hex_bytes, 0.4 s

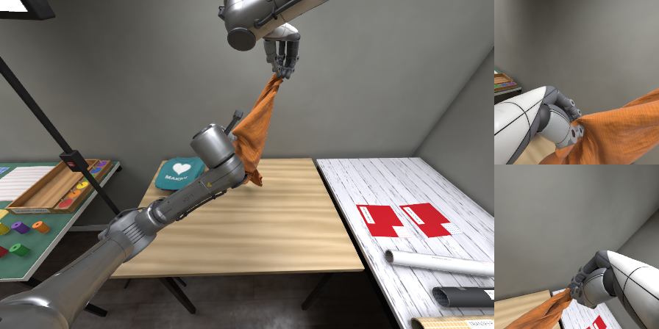R 96 134 572, 16 97 19, 69 -25 68, 0, tips 19 50 133, 26 59 137, 7 54 134, -11 52 131. L -49 329 529, 50 61 61, 75 5 -66, 1, tips 18 -47 132, 25 -64 135, 7 -63 135, -12 -59 132. Base. Camera 675, 0 65 76, 100 0 0

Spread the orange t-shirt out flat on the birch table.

72488E85C7CC8E6632FFF80080080080080080080080080080080080087779D7366D775F9C4FFF8008008008008008008008008007FF80C801800800800
